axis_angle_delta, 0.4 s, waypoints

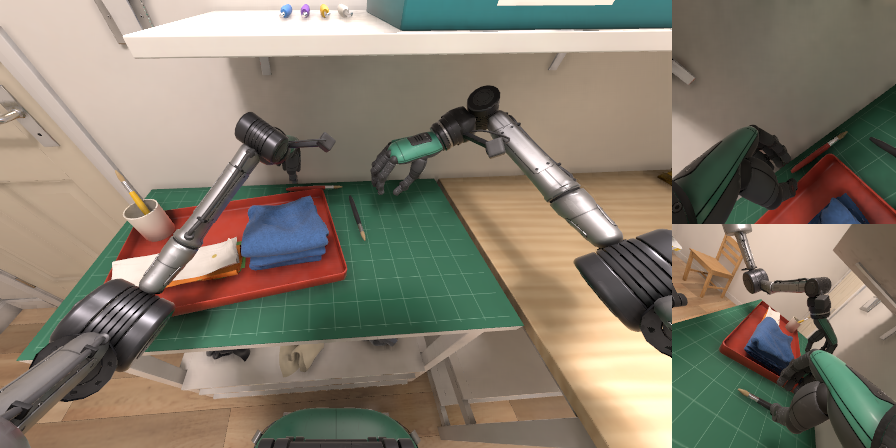R 578 -122 136, -1 26 -97, -11 96 26, 25, tips 15 26 124, 21 67 126, 4 67 125, -13 67 121, -28 70 109. L 660 106 124, 23 1 -97, -97 -2 -23, 24, tips 15 -27 124, 21 -66 126, 4 -66 125, -13 -67 122, -27 -69 109. Base. Head 0 36. Camera 170 0 456, 68 0 -73, 0 -100 0

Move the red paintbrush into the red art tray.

right position: 0.0 0.0 0.0; gripper: 2.6; thumb: 0.0 0.0 0.0; index: 0.0 0.1 0.0; middle: 0.0 0.0 0.0; ring: 0.0 0.0 0.0; little: 0.0 0.0 0.0
left position: 7.7 -5.0 -6.1; rotation: -0.07 0.94 0.32 9.5; gripper: 2.5; thumb: 0.0 0.0 0.0; index: 0.0 0.0 -0.1; middle: 0.0 0.0 0.0; ring: 0.0 0.0 0.0; little: 0.0 0.0 0.0
base: 0.0 0.0 0.0
